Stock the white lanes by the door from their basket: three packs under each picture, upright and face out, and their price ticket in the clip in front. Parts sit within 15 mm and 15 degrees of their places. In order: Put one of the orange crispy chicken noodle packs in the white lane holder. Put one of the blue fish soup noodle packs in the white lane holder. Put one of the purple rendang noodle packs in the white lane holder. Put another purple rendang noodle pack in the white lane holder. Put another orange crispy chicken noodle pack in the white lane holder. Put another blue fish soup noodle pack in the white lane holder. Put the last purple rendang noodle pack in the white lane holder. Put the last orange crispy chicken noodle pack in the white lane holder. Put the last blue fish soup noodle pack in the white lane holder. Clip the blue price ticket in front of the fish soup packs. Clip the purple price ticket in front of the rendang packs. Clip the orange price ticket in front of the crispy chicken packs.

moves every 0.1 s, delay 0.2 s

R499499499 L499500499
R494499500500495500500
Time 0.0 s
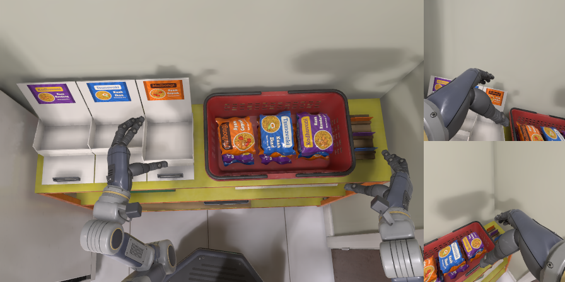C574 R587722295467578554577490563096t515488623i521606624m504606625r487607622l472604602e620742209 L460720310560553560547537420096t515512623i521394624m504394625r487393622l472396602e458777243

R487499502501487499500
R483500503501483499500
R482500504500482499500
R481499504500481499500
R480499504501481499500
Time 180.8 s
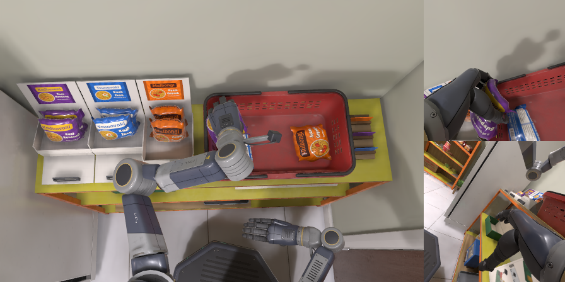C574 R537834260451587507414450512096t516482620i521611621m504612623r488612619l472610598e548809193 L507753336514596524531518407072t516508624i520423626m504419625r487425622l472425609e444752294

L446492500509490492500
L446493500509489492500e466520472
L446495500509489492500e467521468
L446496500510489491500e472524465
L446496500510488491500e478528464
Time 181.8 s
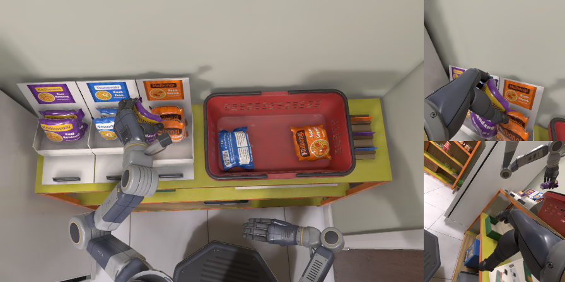C574 R537834260451587507414450512096t516482620i521611621m504612623r488612619l472610598e548809193 L448746339525574562571529436072t516508624i520423626m504419625r487425622l472425609e412776261

L452503497510488491500e508525472
L454503496511488491500e511522476
L455503495511488490500e513521479
L456505495511488490500e514518482
L456505495511487490500e514516485
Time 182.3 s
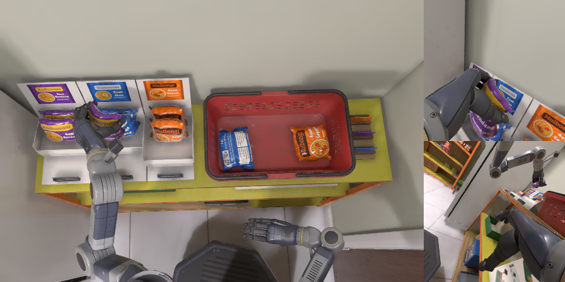C574 R537834260451587507414450512096t516482620i521611621m504612623r488612619l472610598e548809193 L420747338521556580588526459072t516508624i520423626m504419625r487425622l472425609e414789244

L455506494510487490500
L455505494510488491500
L456506494511488491500
L460509495511488490500
L466513496510488490500e512507497
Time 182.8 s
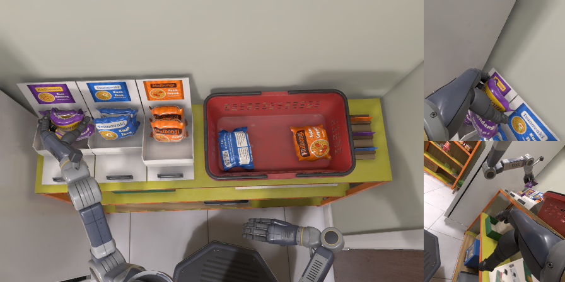C574 R537834260451587507414450512096t516482620i521611621m504612623r488612619l472610598e548809193 L395750336509536593598514485072t516508624i520423626m504419625r487425622l472425609e422798237

L473519497507491493500e512508494
L480525498504495497500e514509492
L489531499502498499500e517511491
L496533500e519511490
L500533499e519509490
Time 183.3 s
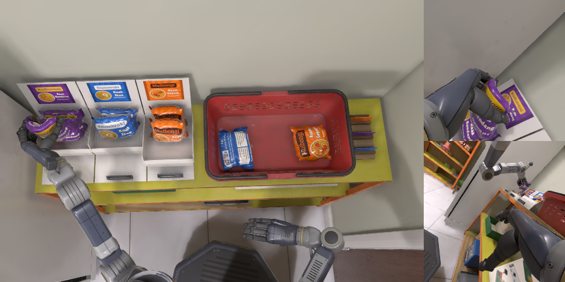C574 R537834260451587507414450512096t516482620i521611621m504612623r488612619l472610598e548809193 L376759335497521598600501503072t516508624i520423626m504419625r487425622l472425609e429802234

L501530498
L501523498
L501516498
L501513497
L501511496
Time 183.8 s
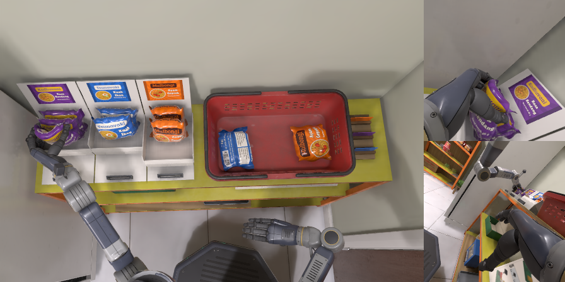C574 R537834260451587507414450512096t516482620i521611621m504612623r488612619l472610598e548809193 L375775335497520598600501503072t516508624i520423626m504419625r487425622l472425609e438807229

L501507497
hold
hold
hold
hold
hold
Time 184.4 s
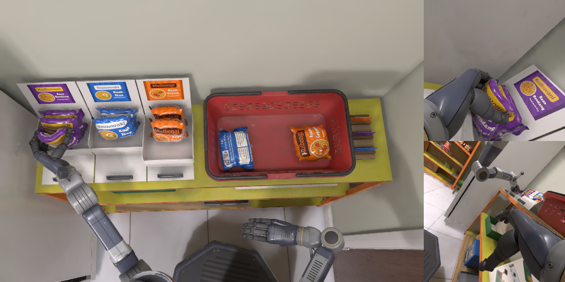C574 R537834260451587507414450512096t516482620i521611621m504612623r488612619l472610598e548809193 L375780334497520598600501503072t516508624i520423626m504419625r487425622l473425609e442808227

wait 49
L501500500t499499500i501498500m500497500r500498500l499497500
L502500501t499505498i501483499m500485499r500484501l498483498
L503500501t499511496i500469496m500474498r500466497l496471493
L503500501t499512495i500468494m500472496r501465494l498470489
Lt500509496i500478494m500481496l500482491
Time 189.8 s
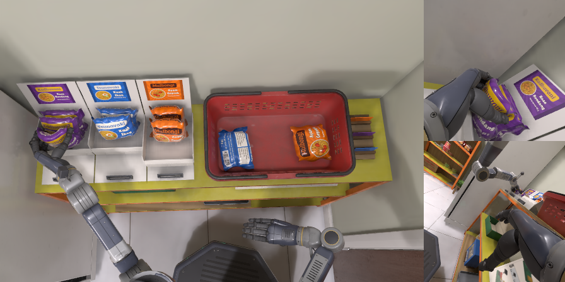C574 R537834260451587507414450512096t516482620i521611621m504612623r488612619l472610598e548809193 L376780335496520598600501503079t516510623i521418626m504414625r487420623l473419609e441808228

L499499500t500504497i500491496r501484494l501490493
L496498499t500501499m500497498r501487495l501490492
L495496499r500485494l500491492
L494493499r500485494l500492493
L493491499r501486494
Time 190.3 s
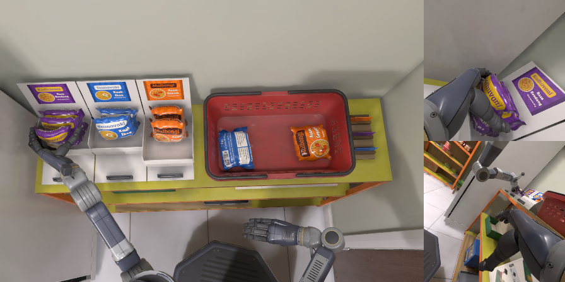C574 R537834260451587507414450512096t516482620i521611621m504612623r488612619l472610598e548809193 L378781336497520598600499503096t515521618i521386619m504386621r487392619l472390598e442808228

L493491498r502487493l500492492
Lr503487493
Lr504487493
Lr504487493
L491494496r505487493
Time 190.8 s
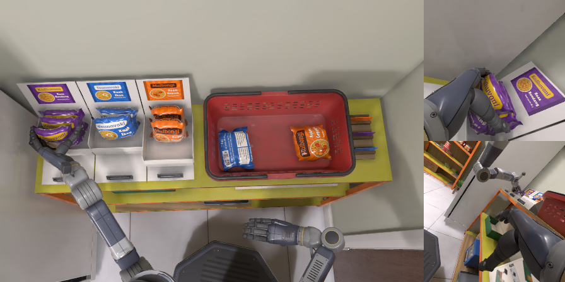C574 R537834260451587507414450512096t516482620i521611621m504612623r488612619l472610598e548809193 L379780337497520598600497504096t515521618i521385619m504385620r485386618l471386595e441808229

Ll501494494
Lr506487492
hold
Lr506488492l501496496
hold
Lr506487493l501497497
hold
Lr506486492
Ll501497497
hold
Ll501498497
hold
Lr506485491l500497497
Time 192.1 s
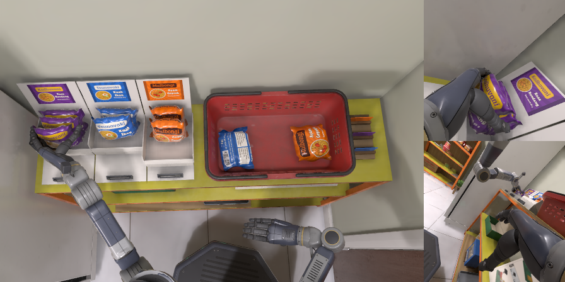C574 R537834260450587507414450512096t516482620i521611621m504612623r488612619l472610598e548809193 L379780337497520598600496504096t515521618i521385619m504385620r487386617l472385595e441808229

Ll500497497
Lr506484491l499497497
hold
Lr506484490
Lr506484490
